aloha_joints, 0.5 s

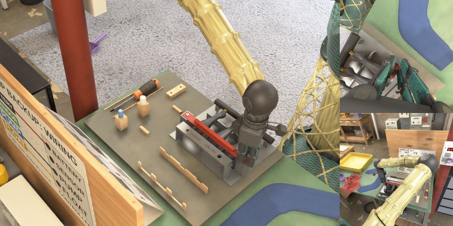R joints 115 44 56 115 100 69 -33, 676 -179 98, -1 -1 -100, 99 12 -1, 17. Torso joints 612. Camera 1481 72 1108, -59 -37 -72, -54 84 1
[2.004, 0.768, 0.971, 2.004, 1.741, 1.198, -0.583, 0.15, 0.612]

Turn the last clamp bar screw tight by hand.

[1.977, 0.801, 1.007, 2.029, 1.703, 1.223, -1.602, 0.15, 0.612]
